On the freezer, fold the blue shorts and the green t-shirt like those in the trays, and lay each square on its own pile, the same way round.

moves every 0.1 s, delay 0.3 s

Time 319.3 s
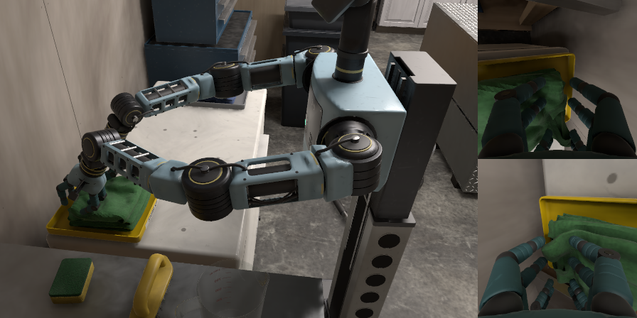C536 R400669462449585487586550488033t519475631i519524631m481525631r481475631e493620512 L398670433452587510414451513033t518525631i519475631m481475631r481525631e489617386

R492499502501500507500 L492499502501500507500
R492499502501500507500 L492499502501500507500
R491499502501500507500 L491498502501500508500
R491498502501500507500 L491498502501500508500
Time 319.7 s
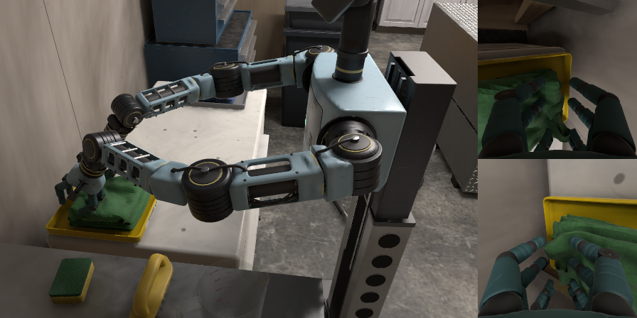C536 R398669463444582488583554488033t519475631i519525631m481525631r481475631e493620512 L396669434447584511417446512033t518525631i519475631m481475631r481525631e489618385

R491498502501500508500 L491498501501500508500
R492498502501500507500 L492498501501500507500
R493499501501500507500 L493498501501500507500
R495499501501500505500 L495499501501500506500
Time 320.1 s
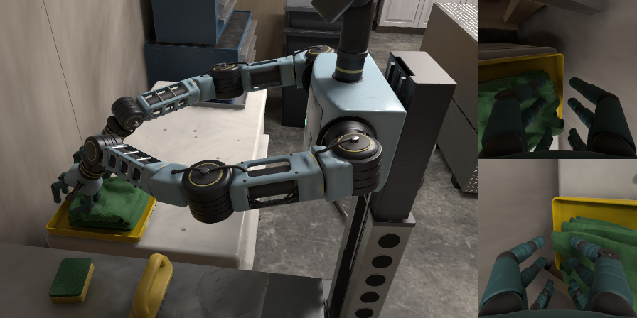C536 R395669463439578488579560489033t519475631i519525631m481525631r481475631e493621512 L393669434441580512421440512033t518525631i519475631m481475631r481525631e489619386

L497499501
R500499501500500502500
hold
hold
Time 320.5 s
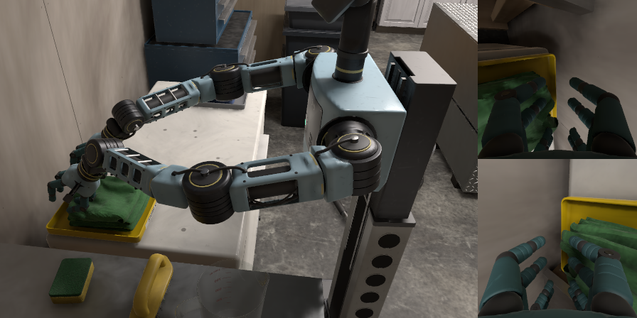C536 R392668463433574489575566489033t519475631i519525631m481525631r481475631e493621511 L389669435435575512426434511033t518525631i519475631m481475631r481525631e490620386

hold
hold
hold
hold
